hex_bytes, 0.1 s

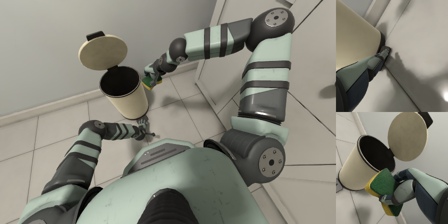R -89 459 421, -6 100 7, -73 -9 68, 38, tips 13 11 105, 18 62 105, 3 62 106, -11 62 103. L -186 868 268, 0 100 -7, 22 -7 -97, 27, tips 46 -87 63, 23 -122 80, 4 -133 80, -15 -122 81. Camera 874, 0 89 45, 100 0 0

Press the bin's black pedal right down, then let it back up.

800800800800800800B62800800800800800800800800800800800800800800800800800800D8A800800800800800800800800800800800800
